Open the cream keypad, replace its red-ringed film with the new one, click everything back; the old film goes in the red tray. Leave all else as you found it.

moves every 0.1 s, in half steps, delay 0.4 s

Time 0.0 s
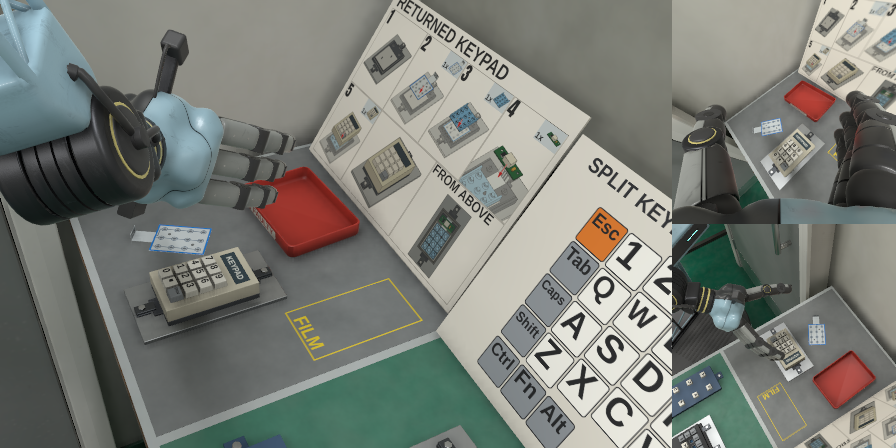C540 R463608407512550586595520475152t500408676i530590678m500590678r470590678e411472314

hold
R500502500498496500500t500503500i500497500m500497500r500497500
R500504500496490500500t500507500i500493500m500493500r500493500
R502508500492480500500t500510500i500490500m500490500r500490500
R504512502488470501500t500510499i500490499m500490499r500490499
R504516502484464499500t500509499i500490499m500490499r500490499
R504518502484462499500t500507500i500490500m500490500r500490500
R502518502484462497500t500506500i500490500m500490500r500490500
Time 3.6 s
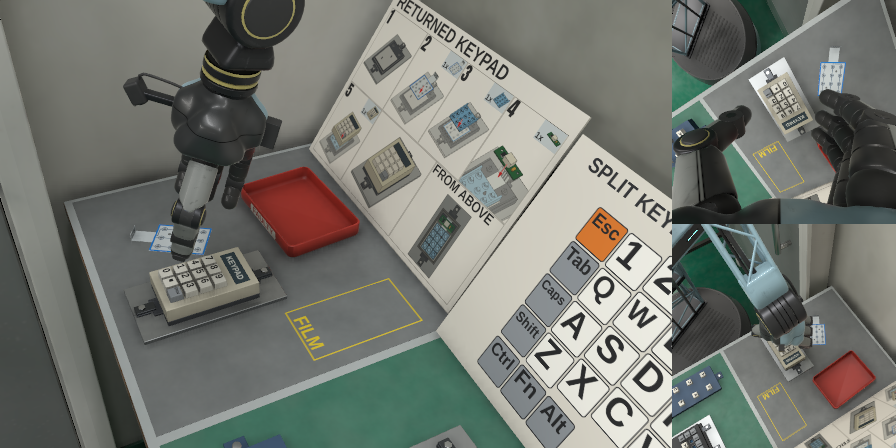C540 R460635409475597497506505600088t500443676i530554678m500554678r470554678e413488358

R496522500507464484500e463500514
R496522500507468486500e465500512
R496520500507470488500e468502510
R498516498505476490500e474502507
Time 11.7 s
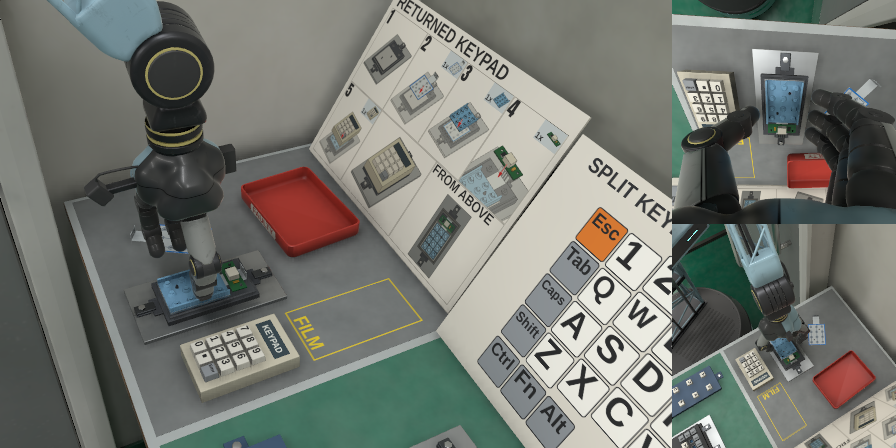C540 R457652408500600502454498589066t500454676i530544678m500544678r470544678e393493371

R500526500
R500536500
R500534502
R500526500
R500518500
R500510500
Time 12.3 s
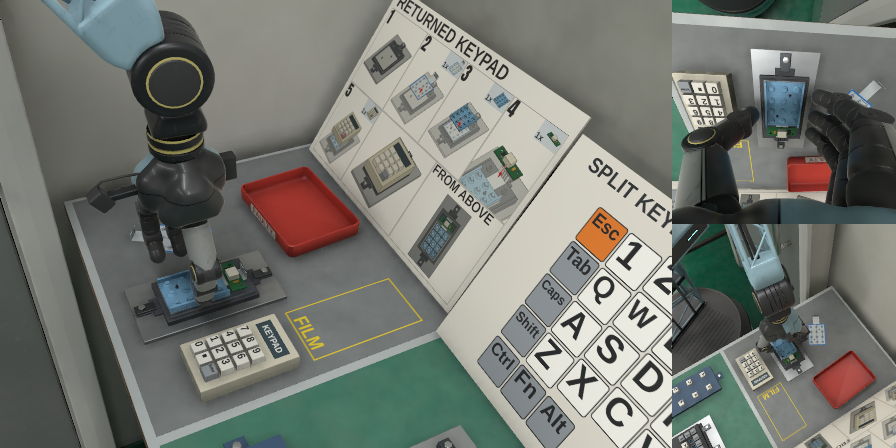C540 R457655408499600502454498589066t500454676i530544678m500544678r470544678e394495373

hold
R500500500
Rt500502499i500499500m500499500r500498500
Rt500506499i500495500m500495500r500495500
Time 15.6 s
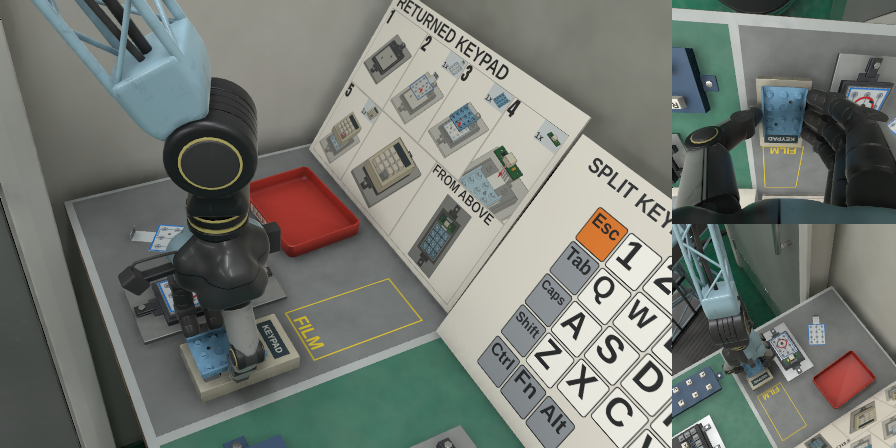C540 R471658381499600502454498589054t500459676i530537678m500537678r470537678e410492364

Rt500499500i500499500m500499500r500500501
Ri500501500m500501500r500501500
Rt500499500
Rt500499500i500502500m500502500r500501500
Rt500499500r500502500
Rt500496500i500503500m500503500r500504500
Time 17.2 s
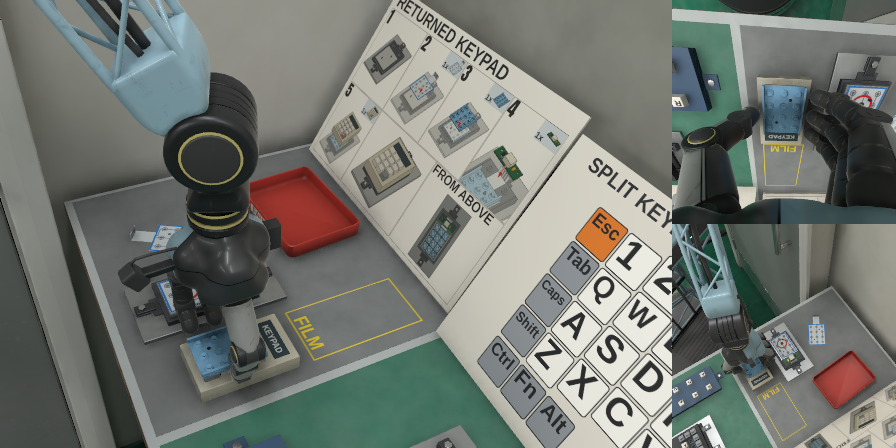C540 R472656381499600502454498589064t500455676i530542678m500542678r470542678e409491363

hold
hold
Rt500499500i500501500r500501500
Rt500493502i500513502m500507502r500512502
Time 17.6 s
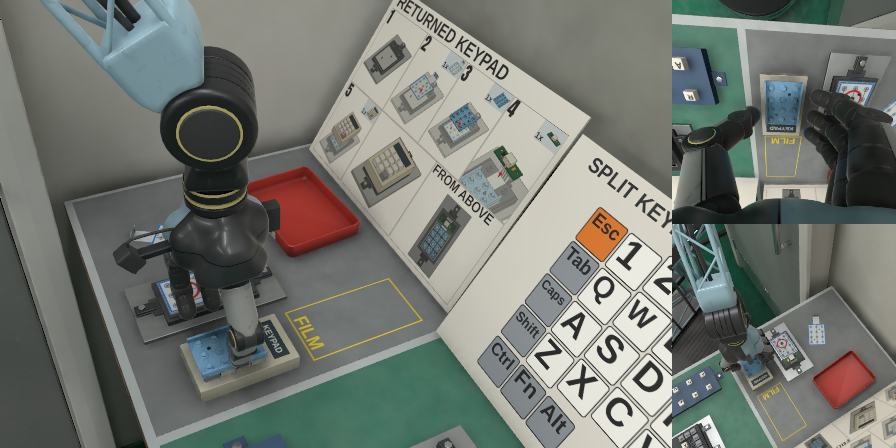C540 R471650381499600502454497589063t500455676i530542678m500542678r470542678e406488361

Rt500477505i500535502m500523504r500535501
Rt500463502i500558493m500535502r500562490
Rt500461498i500557484m500537498r500563480
Ri500538484m500526496r500545479
Rt500486496i500520488r500522486
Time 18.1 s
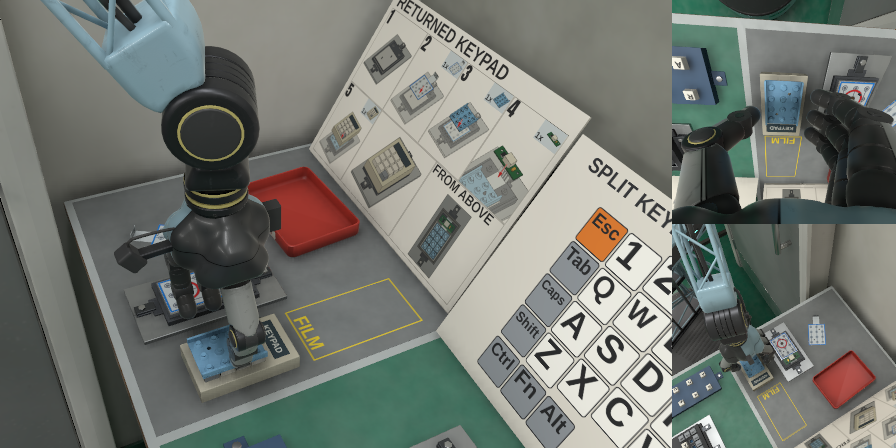C540 R472650381499600502454498589067t500454676i530545679m500544679r470545679e406489361

Rt500493498i500512491r500509493
Rt500496499i500510492
Rt500500499m500499500r500501499
R500500502t500506500m500495500
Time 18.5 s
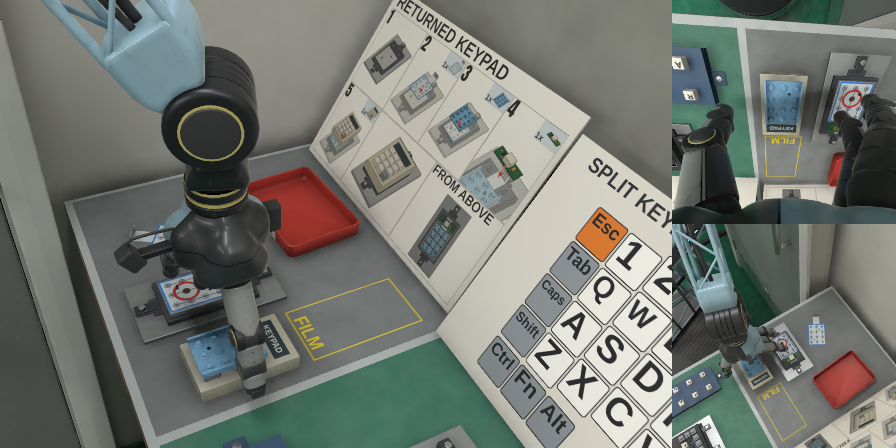C540 R472650381499600502454498589149t500413678i530610668m500586679r470616664e406489361

R500500506t500508500m500492500
R499500510t500509499m500490499
R499502514t500510499m500490499
R497502520t500509499m500490500
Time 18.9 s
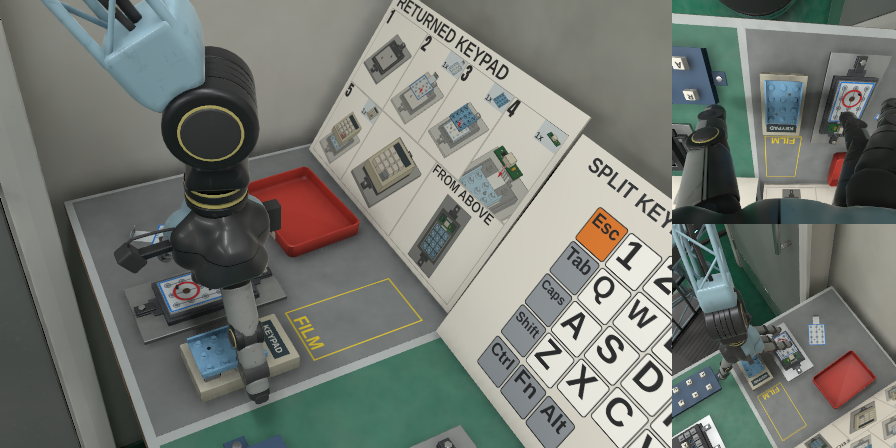C540 R472650381499600502454498589152t500408676i530624658m500590678r470625657e406489361

R497504526t500507499m500490500
R498504530t500506500m500490500
R498504530498498498500t500507500m500489500
R498502530t500508500m500489500
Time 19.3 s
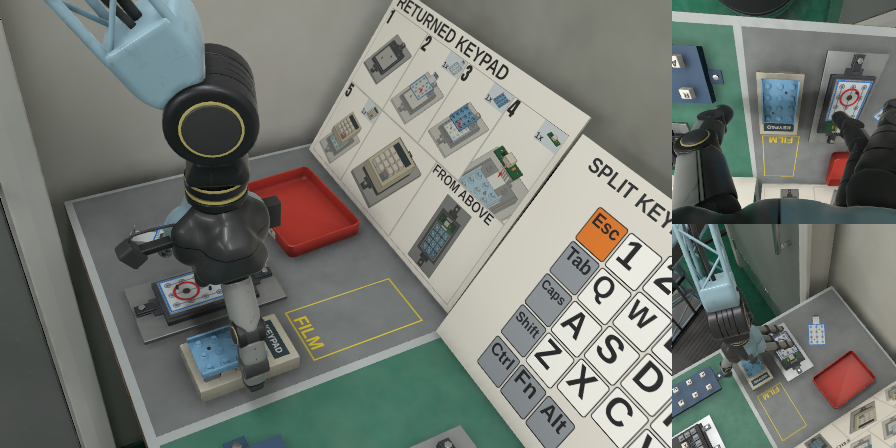C540 R471650383499600502454498589135t500419676i530625657m500577678r470625657e405489362

R498502532500500500500t500508500m500489500e497508512
R498504532t500508500m500489500e501508510
R498504530500500500500t500508500m500489500e499508512
R496504530t500509500m500489495
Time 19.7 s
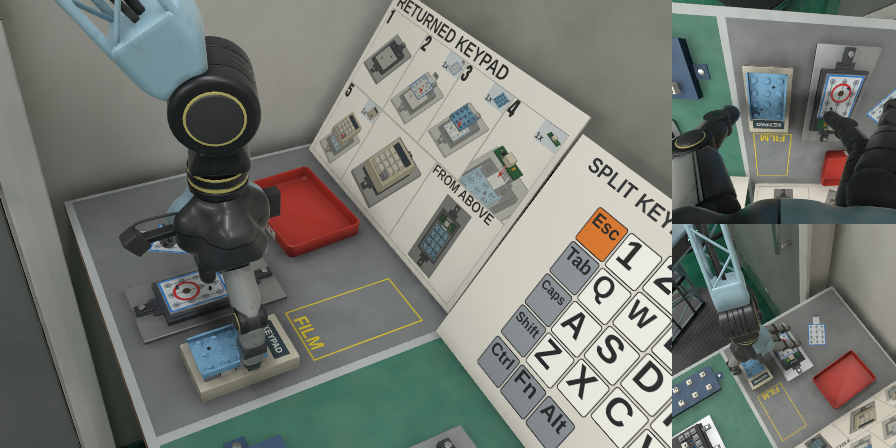C540 R471651388499600501454498589114t500427676i530625657m500564678r470625657e404491366

R498502532t500509500m500489490
R498504530t500510500m500489486
R498504532t500509500m500490488
R498504530t500509497m500490492
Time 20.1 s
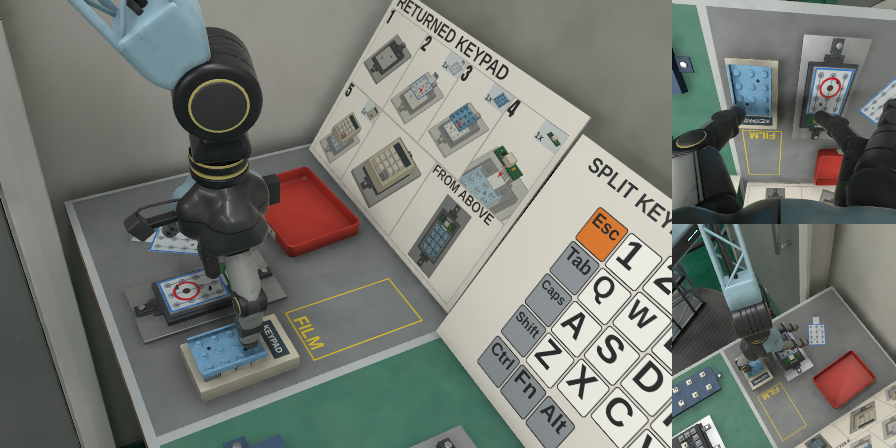C540 R471652395499600501453499589091t500436676i530625657m500551678r470625657e403493369

R498504530t500510492m500490496
R498502530t500511487m500491499
R498504530t500510485m500495500
R498504528t500510489m500495500
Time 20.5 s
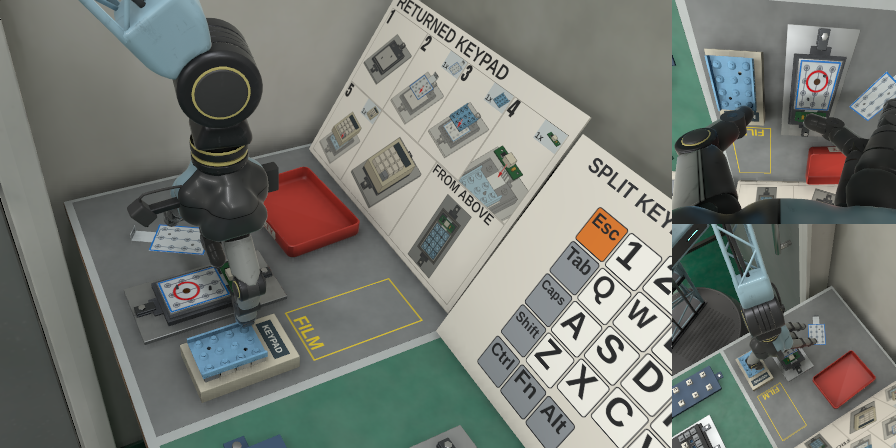C540 R470653401499600501453499589065t500447676i530625657m500535664r470625657e401495372

R497502526500500498500t500509494m500496500
R497502522t500507498
R499502518t500506500
R501502514t500505501
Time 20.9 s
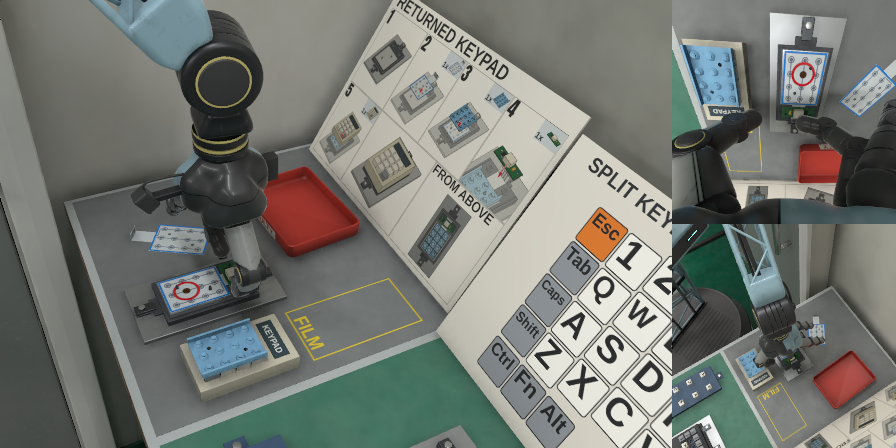C540 R469654407499600501453499588040t500461664i530625657m500525660r470625657e400498375

R501500512500500500500t500506501
hold
R500500504t500500499m500498500
Rt500501499i500496504m500495498r500497502
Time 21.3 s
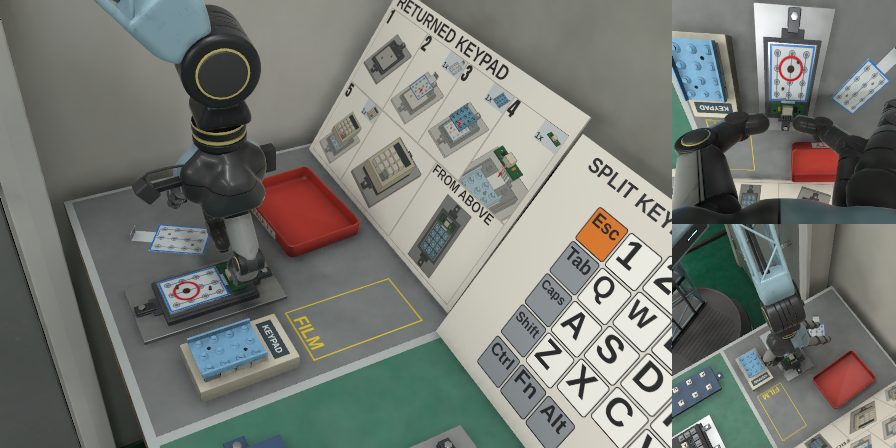C540 R469654412500600500453500589027t500470657i530625657m500521660r470625657e398500378

Rt500502500i500500499m500501500r500500499
Ri500501499m500502500r500501499
Ri500502498
hold
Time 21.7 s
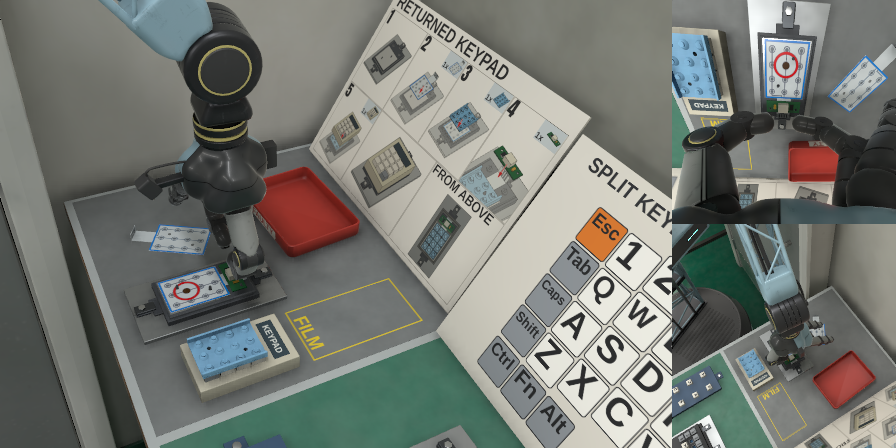C540 R469654414500600500453500589022t500475658i530625657m500520660r470625657e398500379

hold
R500512500
R500524500
R502532500
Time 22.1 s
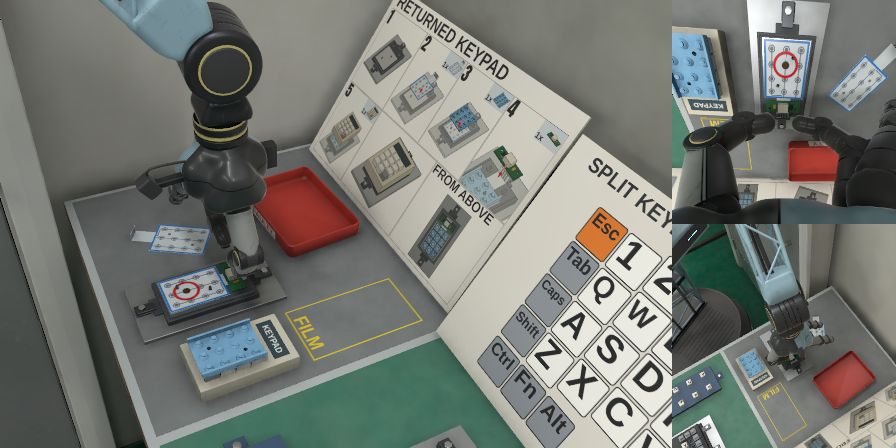C540 R469654414500600500453500589020t500477658i530625657m500521660r470625657e398500379

R502532498e519516511
R500526498e516512507
R500518500
R500508500500500500500
hold
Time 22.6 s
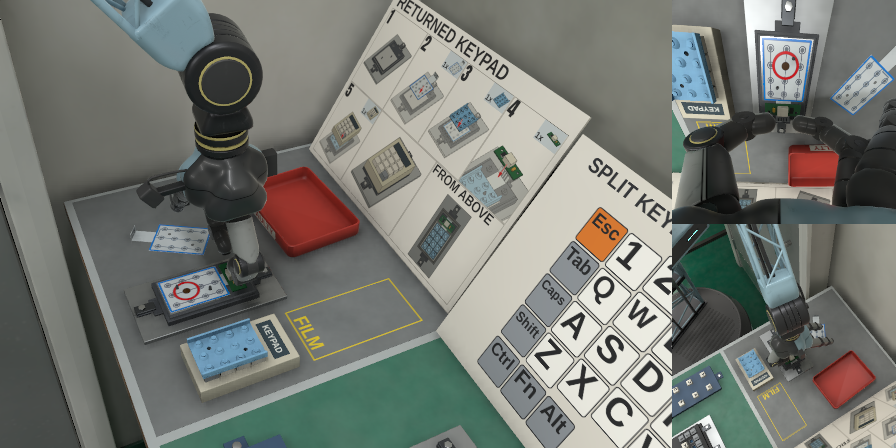C540 R469658414500600500454500589020t500477658i530625657m500521660r470625657e399503381

hold
Rt500502500m500499500
Rt500505500m500495500
hold
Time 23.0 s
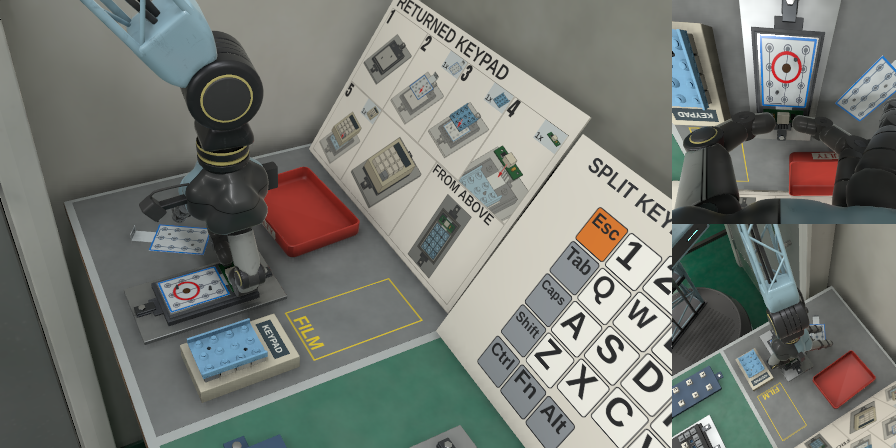C540 R469662414500600500453500589020t500477658i530625657m500521660r470625657e402505382

Rt500504500m500495500
Rt500503500m500495500
Rt500503500m500495500
Rt500504500m500500501
R500500500t500503498i500499501m500494497r500499501
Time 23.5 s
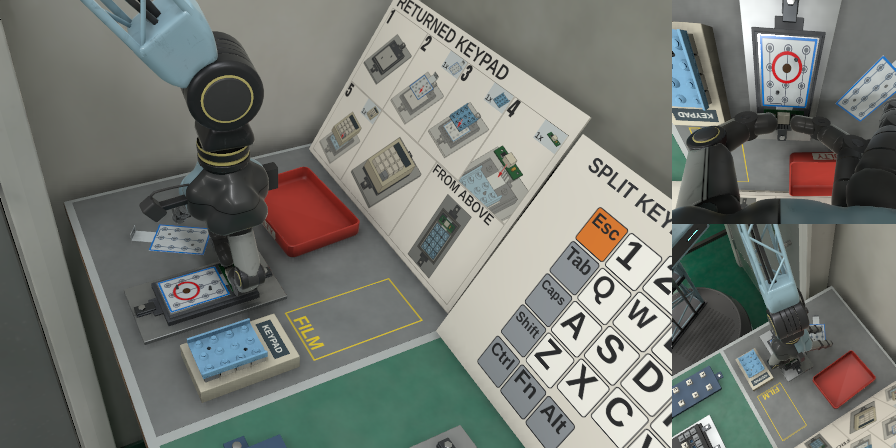C540 R469662414500600500454500589013t500480658i530625657m500517660r470625657e402505382

Rt500510493i500494505m500482489r500494505
Rt500517487i500493506m500471479r500493506
Rt500519486i500492506m500469477r500492506
Rt500521486i500492506m500468476r500492506
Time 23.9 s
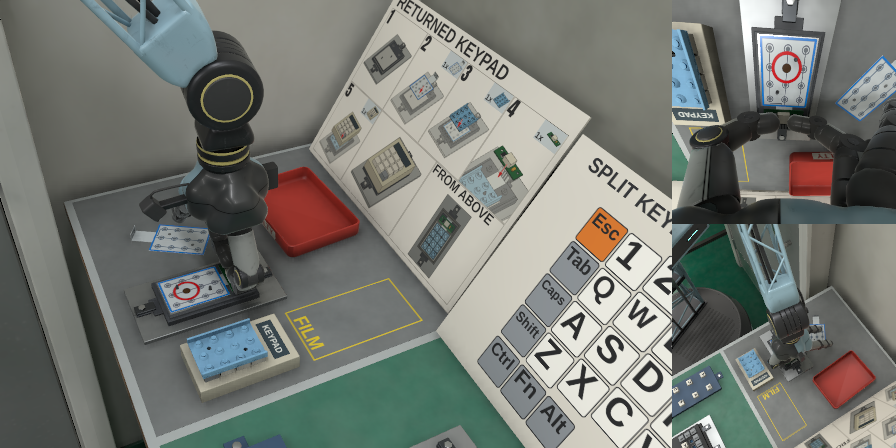C540 R469662414500600500454500589008t500483659i530625657m500515661r470625657e402504382

Ri500492506r500492506
Ri500492505r500492505
Ri500492505r500492505
Ri500492505r500492505
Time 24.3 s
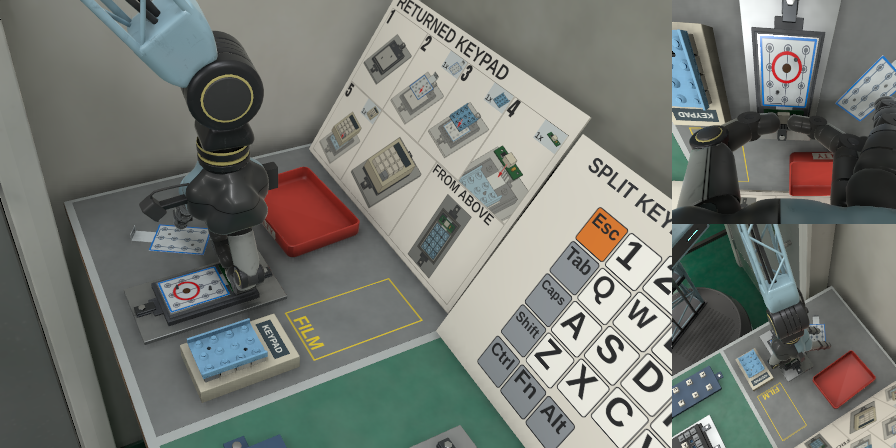C540 R469662414500600500454500589008t500483658i530617663m500514660r470616663e401505382

R500494500i500492505r500492505
R500480500i500492504r500492504
R500468500i500493503r500494503
R500466500i500495502m500468476r500495502
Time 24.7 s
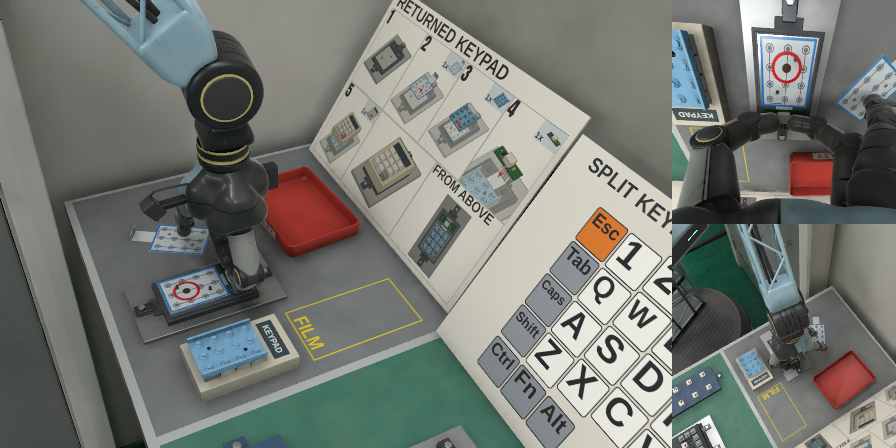C540 R469662414500600500454500589008t500483659i530607670m500514661r470607670e401505382

R500476500
hold
hold
hold
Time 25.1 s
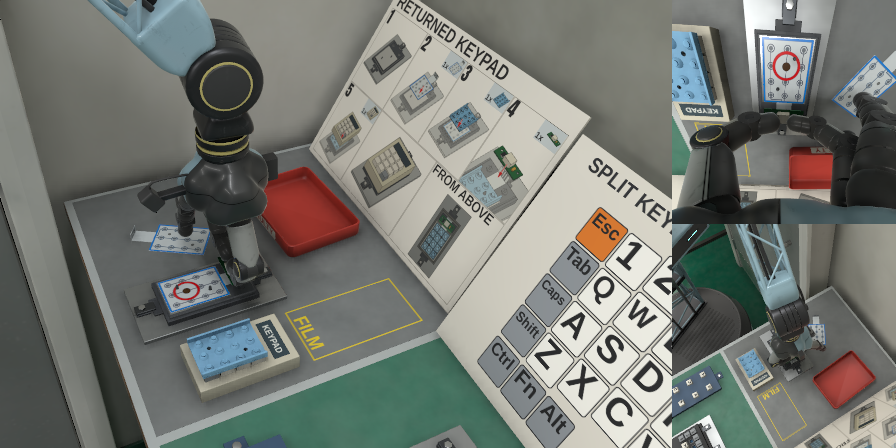C540 R469658414500600500454500589008t500483659i530597675m500514661r470598675e400503381

R496500500500494500500t500518487i500497501m500472481r500497501
R488500501500486500500t500515489i500495502m500477485r500496502
R480500503500474500500t500512492i500494503m500482489r500495502
R474500503500466500500t500508494i500496502m500487493
R472500504500462500500t500506495i500499500m500490495r500499500e488492495
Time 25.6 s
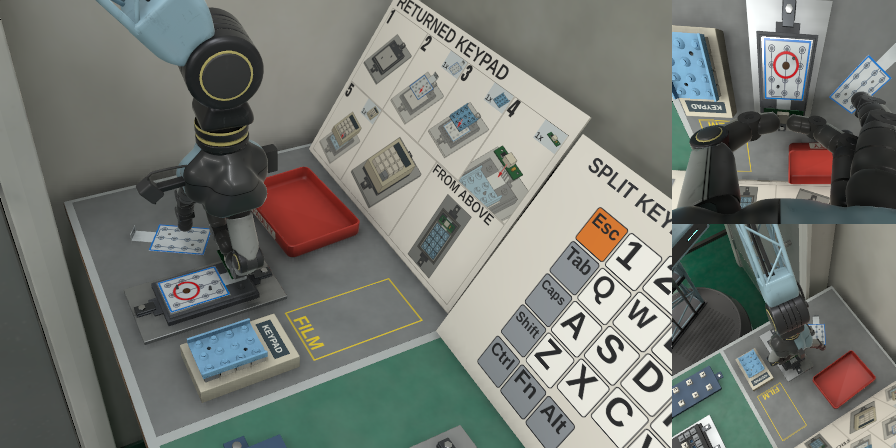C540 R469656414500600500453500588008t500483659i530596676m500513661r470595676e399501379

R470500504500460500500t500505496i500502499m500492496r500502499e484494497
R470502506500460500500t500505497i500504499m500494497r500503499
R470500506500460500500t500504497i500505498m500495497r500504498e486494497
R470500504500462500500i500506497r500506498e478498501
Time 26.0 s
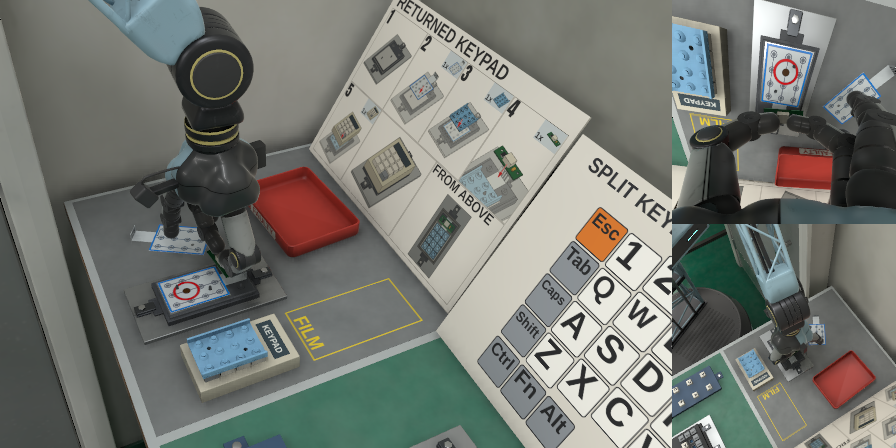C540 R466656414500600500440500580008t500482659i530590678m500513661r470591678e398500378

R468500506500462500500t500503498i500508496r500508496
R470502506500462500500i500509496m500496497r500509496
R472500504498460500500i500508496r500508496e482496499
R472500504498460500500i500507496m500496498r500507496e480498501
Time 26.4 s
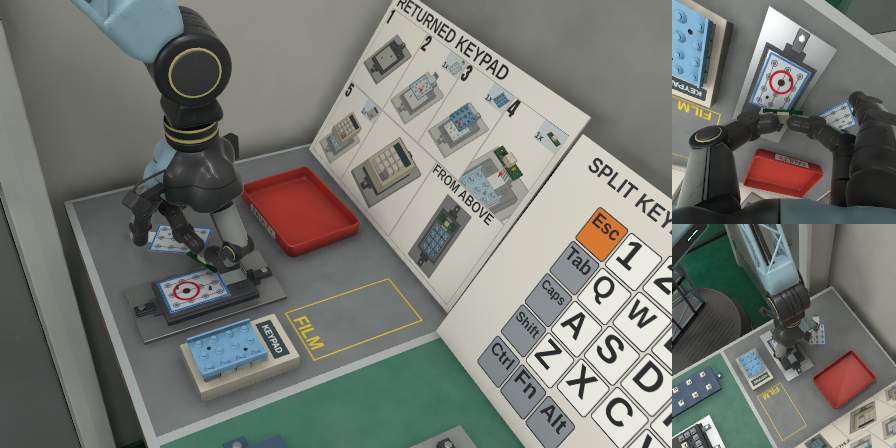C540 R460656415500600500420500560008t500482659i530594677m500514661r470593677e395498377

R468502506500460500500i500505497r500506497e484496497
R472502504500462500500i500505497r500505497e482496499
R472500504500462500500r500503498e480496499
R470500506500462500500i500503498r500502498e486494497
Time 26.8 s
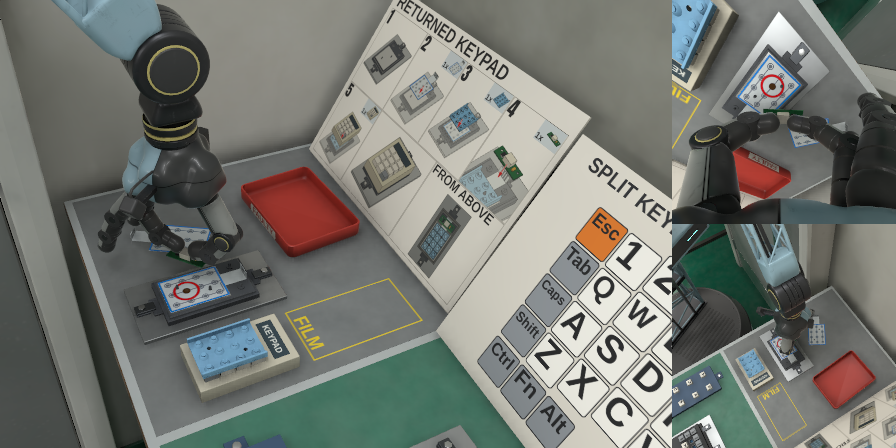C540 R454656416500600500407500536008t500482658i530603672m500514660r470603672e392497376

R470500504500460500500e484496497
R472500502500460500500i500502499r500502499e480498499
R470502504500460500500
R470502506500462500500i500501499
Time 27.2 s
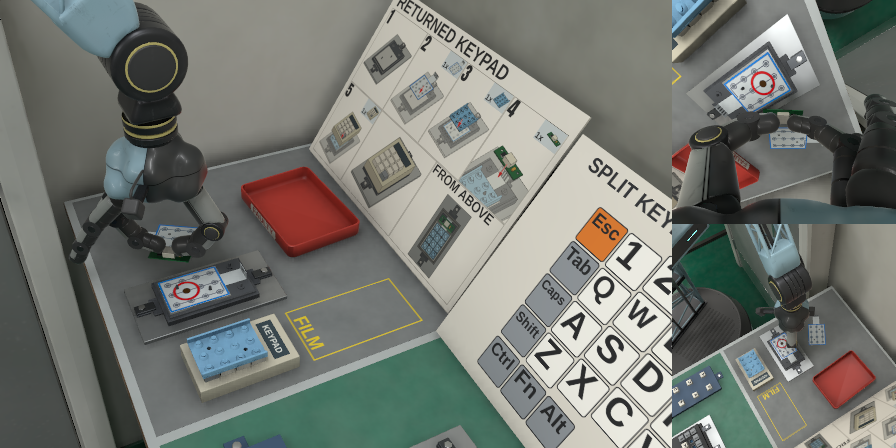C540 R448656417500600500400500509008t500482658i530609669m500514661r470610669e388497376

R472506506500462500500e492498498
R472516506500464500500e486508509
R476528503500470500500e493514516
R486536501500482502500
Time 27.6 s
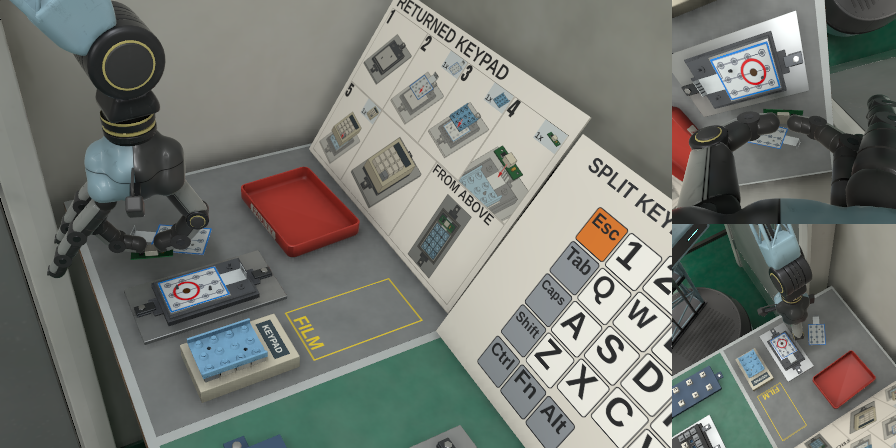C540 R442657418500600500402500480008t500482658i530612667m500514661r470612667e385496376

R496540500
R500534500
R500524500
hold
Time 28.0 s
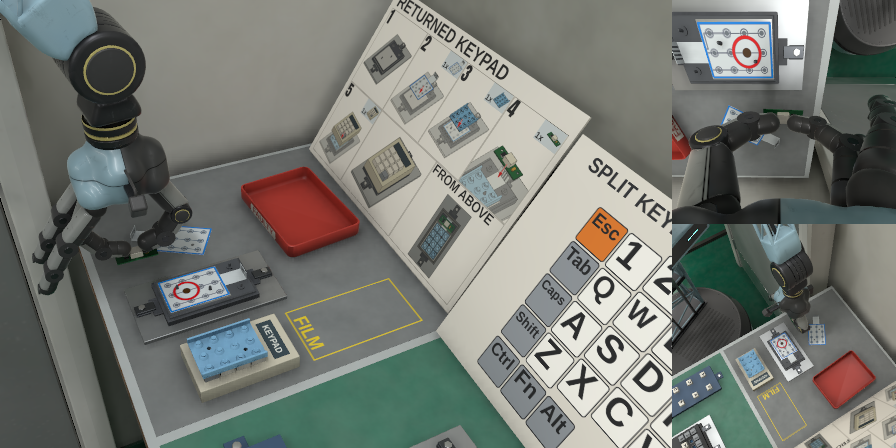C540 R436660419500600500410500456008t500482658i530612666m500514661r470612667e383497377

hold
R500500500
hold
hold
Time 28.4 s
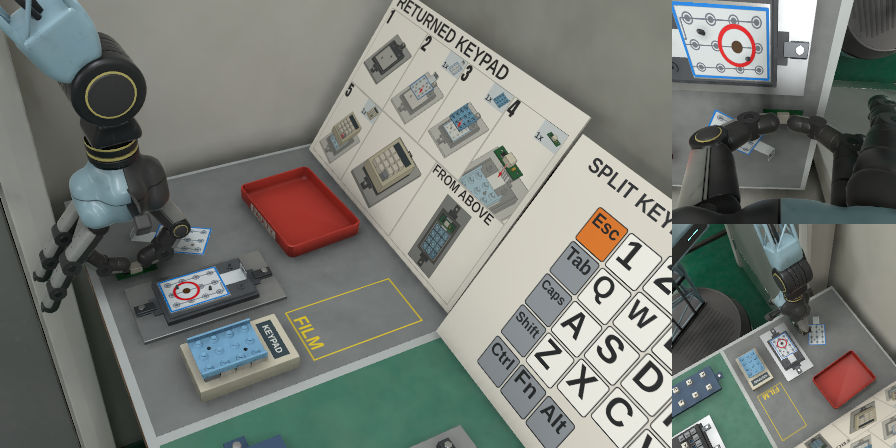C540 R436666419500600500411499454008t500482658i530612666m500514661r470612667e386500381

R500500498500498498500t500501499m500498499
Rt500501500m500499500
R500500500500500500500t500499500m500501500
hold
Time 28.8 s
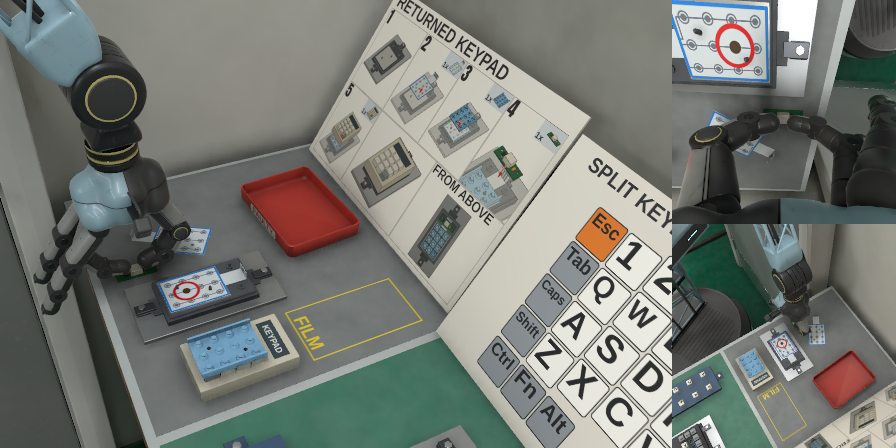C540 R436667419500600500411500454008t500482658i530612666m500514660r470612667e386500381

R500500500t500498500m500502500
Rt500498500i500501499m500503500r500501499
Rt500497500i500505497m500504500r500505497
Rt500498500i500508494r500508494
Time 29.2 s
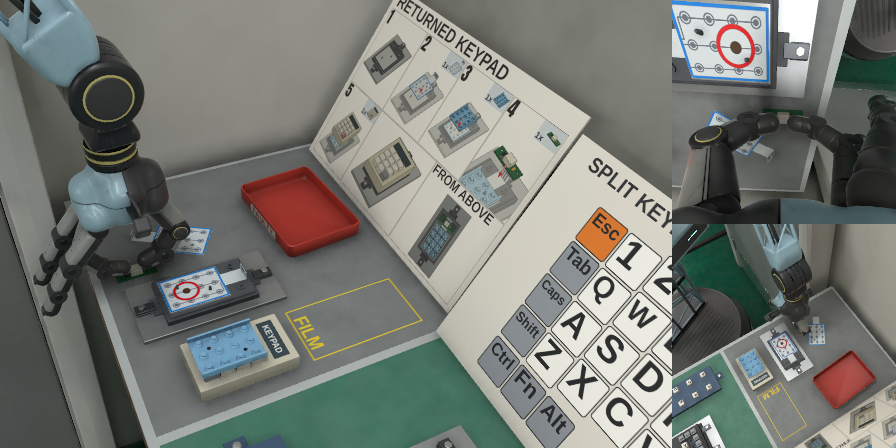C540 R436667419500600500411500453009t500482659i530612666m500514660r470612667e386500381

Ri500508494r500509493
Ri500506495r500507494
R500490500t500501500i500504496m500499500
R500474500i500503497
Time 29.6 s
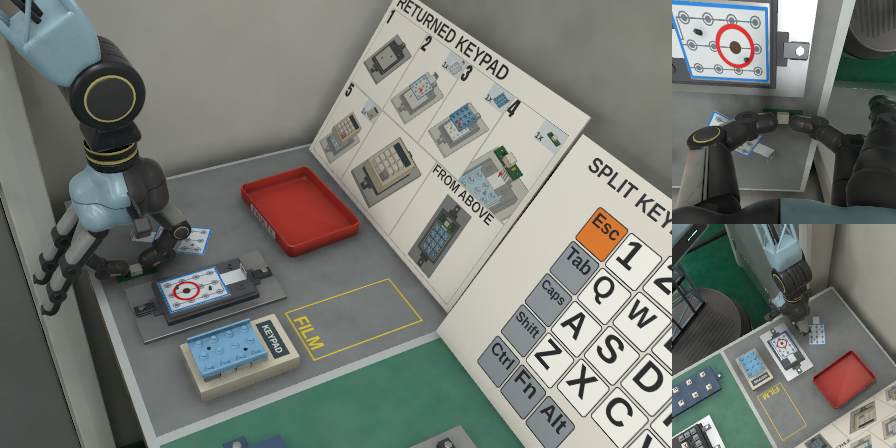C540 R436667419500600500411500454014t500480659i530614665m500517660r470614666e386500381

R504454500r500502498
R514442497
R540446496498500504500
R576468492496500506500
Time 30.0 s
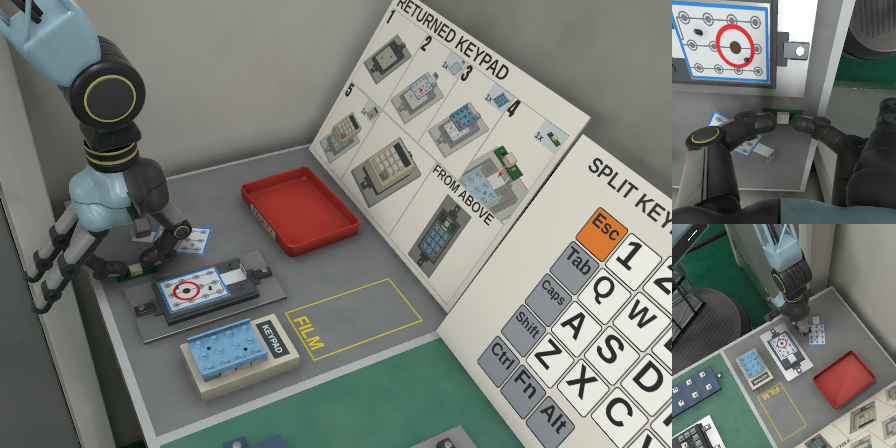C540 R436666419500600500411500454016t500479658i530622659m500518660r470623659e386500380

R604488492494500508500
R614498490495500510500e581528520
R610498488495500510500e581530518
R602498488494500508500e573530514
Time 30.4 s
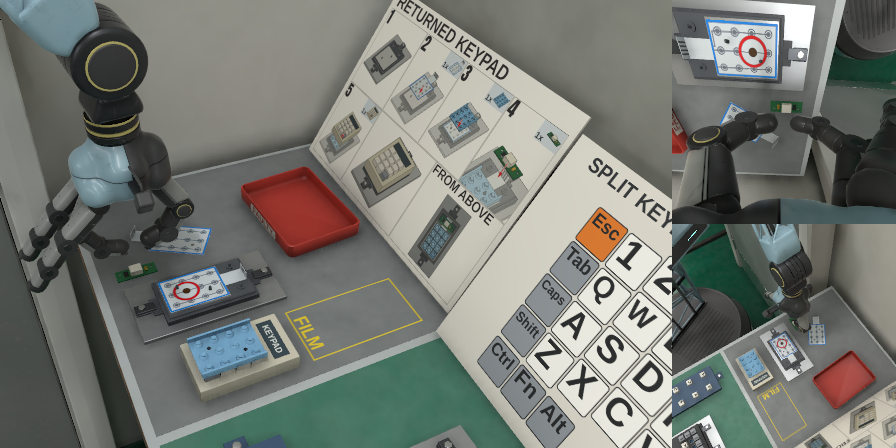C540 R439656418499600500411499454014t500480658i530624657m500518660r470625657e384495375

R580500492496500506500
R554500495
R528500496
R510498499500500500500
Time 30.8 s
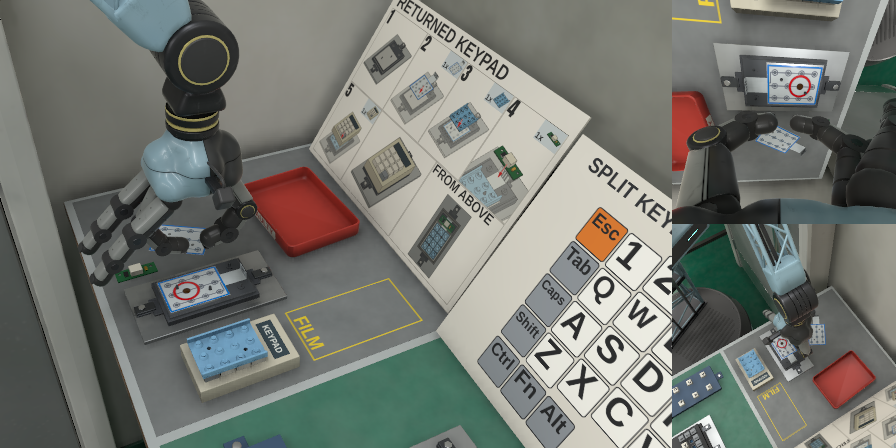C540 R460654416492600496412492454014t500480658i530624657m500518660r470625657e399500378

hold
R500500500
hold
R500500500
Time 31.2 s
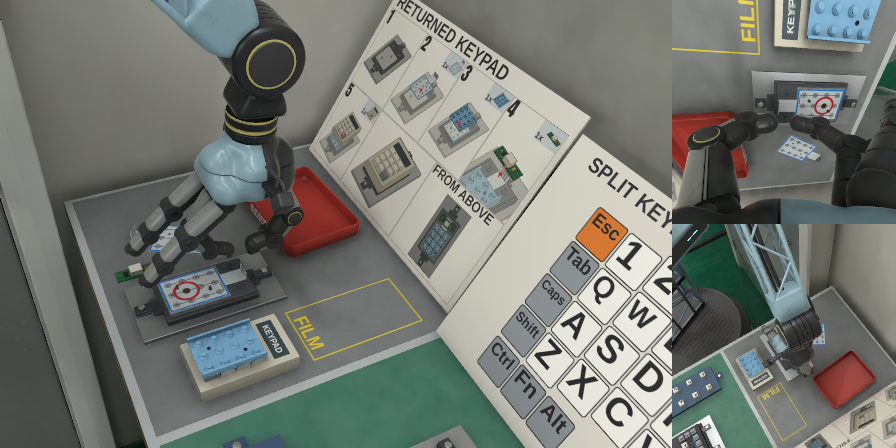C540 R472654415489599494412488454014t500480658i530624657m500518660r470625657e407504380

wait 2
R500512500
R500526502
R500540502
R500542502
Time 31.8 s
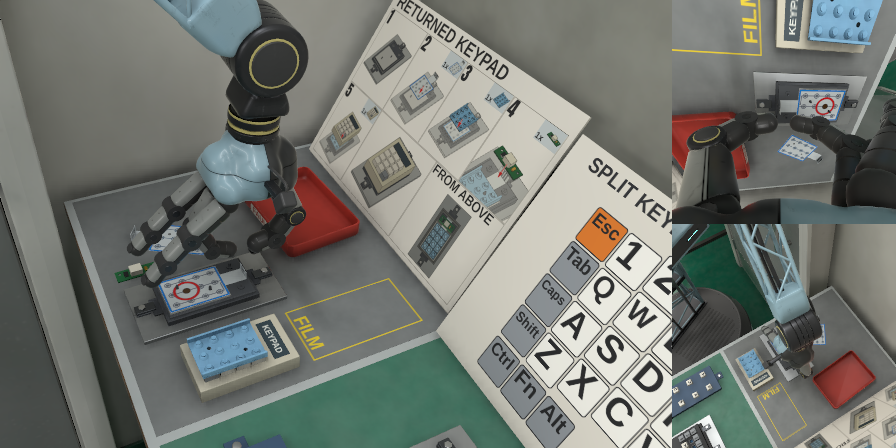C540 R472654415489599494412488454014t500480658i530624657m500518660r470625657e407504380

R500532500
R500520500
R500508500
hold
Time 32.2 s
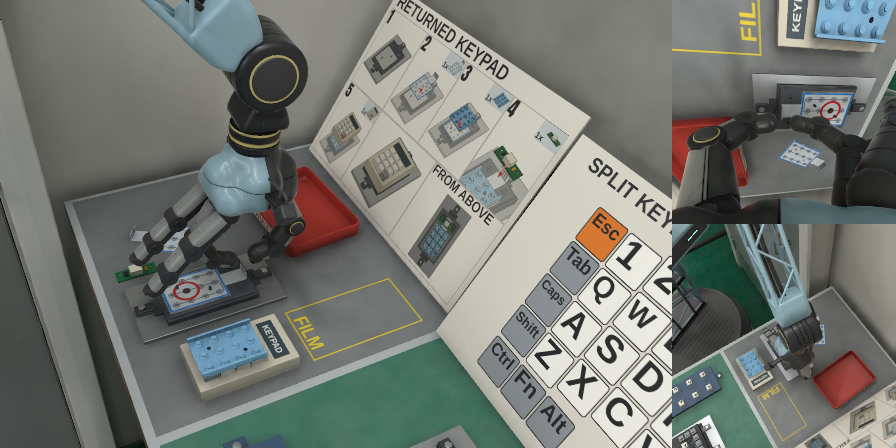C540 R472660416489599494412488454014t500480658i530624657m500518660r470625657e409507382

hold
Rt500502500m500498500
Rt500505500m500495500
Rm500495500
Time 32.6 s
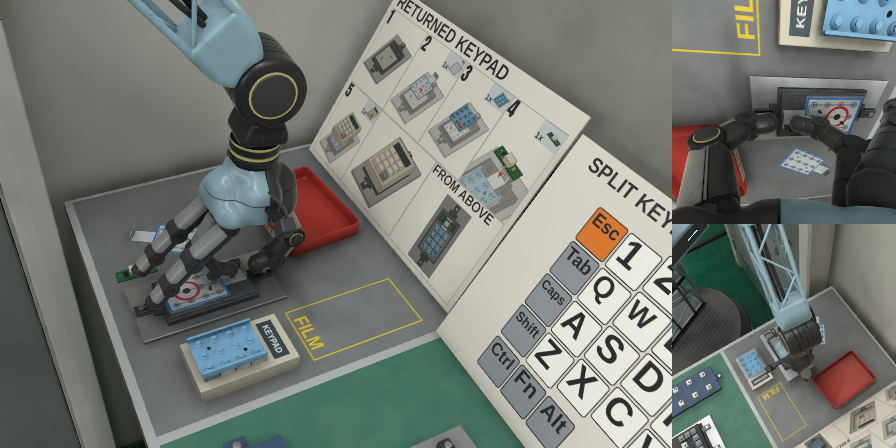C540 R472664416489599494412488454014t500480658i530624657m500518660r470625657e410510384

Rt500505500m500495500
Rt500504500m500495500
Rt500504500m500495500
Rt500504499m500496499
Rt500502499m500499499
Rt500501498i500497503m500497498r500497503
